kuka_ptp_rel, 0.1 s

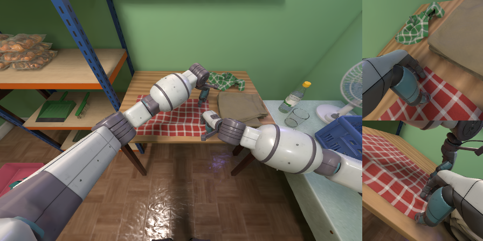R joints 65 54 -66 127 11 -67 66, 627 -135 798, 20 4 -98, 96 16 21, 48, tips 22 24 153, 30 93 155, 6 93 155. L joints 83 8 -60 71 37 -74 27, 835 -135 795, -15 7 -99, -89 42 16, 47, tips 21 -24 153, 30 -89 154, 6 -92 154. Torso joints 437. Base. Head 0 52. Camera 210 0 1385, 62 0 -78, 0 -100 0

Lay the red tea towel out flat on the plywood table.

R: GRIP(49.3)
L: PTP_REL {A1 0.30, A2 -0.25, A3 0.19, A4 -1.03, A5 0.22, A6 0.36, A7 -0.64}
L: GRIP(48.1)
L: SET_index({index_x -0.1, index_y -1.0, index_z 0.3})
